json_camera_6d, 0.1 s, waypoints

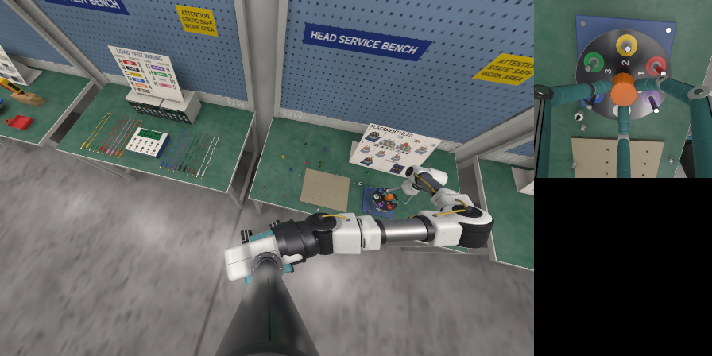R 739 109 1066, 0 37 93, -65 70 -28, 29, tips 0 -21 199, 19 11 200, -17 11 199. Base. Camera 1179, -1 -36 -93
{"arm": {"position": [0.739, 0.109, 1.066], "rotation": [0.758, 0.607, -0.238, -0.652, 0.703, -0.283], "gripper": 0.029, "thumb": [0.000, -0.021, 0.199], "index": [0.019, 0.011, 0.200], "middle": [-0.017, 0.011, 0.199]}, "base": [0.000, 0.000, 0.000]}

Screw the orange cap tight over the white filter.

{"arm": {"position": [0.738, 0.110, 1.066], "rotation": [0.758, 0.605, -0.244, -0.652, 0.704, -0.281], "gripper": 0.015, "thumb": [0.000, -0.005, 0.194], "index": [-0.003, -0.002, 0.192], "middle": [0.003, -0.002, 0.192]}, "base": [0.000, 0.000, 0.001]}
